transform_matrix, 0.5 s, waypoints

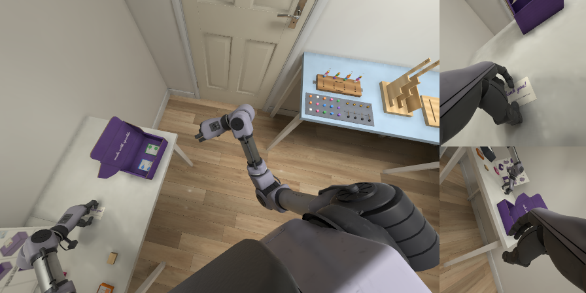R 463 -106 943, 36 20 -91, 7 97 24, 38, tips 16 20 124, 23 73 125, 5 73 125, -11 40 66, -27 38 59. L 454 542 798, 2 0 -100, -84 54 -2, 18, tips 16 -23 107, 23 -68 108, 5 -44 70, -11 -40 63, -27 -38 56. Base. Camera 205 -27 1583, 27 -16 -95, -52 -86 0
right matrix: -0.932 0.068 0.357 0.463 0.148 0.968 0.201 -0.106 -0.332 0.240 -0.912 0.943; gripper: 0.038; thumb: 0.016 0.020 0.124; index: 0.023 0.073 0.125; middle: 0.005 0.073 0.125; ring: -0.011 0.040 0.066; little: -0.027 0.038 0.059
left matrix: -0.536 -0.844 0.016 0.454 -0.844 0.536 -0.004 0.542 -0.005 -0.016 -1.000 0.798; gripper: 0.018; thumb: 0.016 -0.023 0.107; index: 0.023 -0.068 0.108; middle: 0.005 -0.044 0.070; ring: -0.011 -0.040 0.063; little: -0.027 -0.038 0.056
base: 0.000 0.000 0.000

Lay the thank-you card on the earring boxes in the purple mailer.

right matrix: -0.932 0.068 0.357 0.463 0.148 0.968 0.201 -0.107 -0.332 0.240 -0.912 0.943; thumb: 0.015 0.021 0.124; index: 0.022 0.073 0.125
left matrix: -0.536 -0.844 0.018 0.454 -0.844 0.536 -0.005 0.541 -0.006 -0.017 -1.000 0.799; gripper: 0.025; thumb: 0.015 -0.017 0.109; index: 0.023 -0.074 0.109; middle: 0.005 -0.044 0.074; ring: -0.011 -0.040 0.066; little: -0.027 -0.038 0.060
